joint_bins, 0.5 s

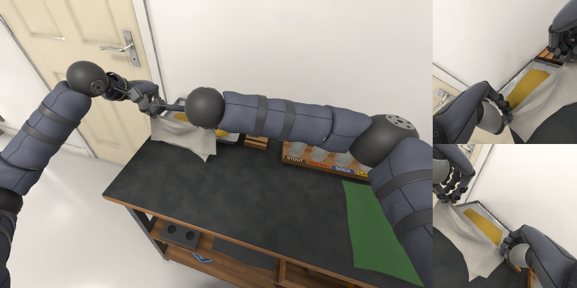R joints 85 7 -83 100 37 -98 86, 549 76 153, 21 -1 -98, 98 -2 21, 0, tips 17 53 122, 21 67 125, 3 54 125, -13 56 121, -27 58 109. L joints 48 49 -28 107 56 -74 14, 601 258 158, 20 -7 -98, -92 34 -21, 0, tips 16 -32 123, 22 -46 124, 8 -46 125, -13 -47 122, -28 -49 110. Torso joints 608. Base. Head 7 46. Camera 130 10 521, 69 8 -72, 12 -99 0

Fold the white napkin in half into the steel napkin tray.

128 128 128 128 128 128 128 0 128 128 128 128 128 128 128 128 128 128 128 128 128 128 128 128 128 128 128 128 128 128 0 128 128 128 128 128 128 128 128 128 128 128 128 128 128 128 128 128 128 128 128 128
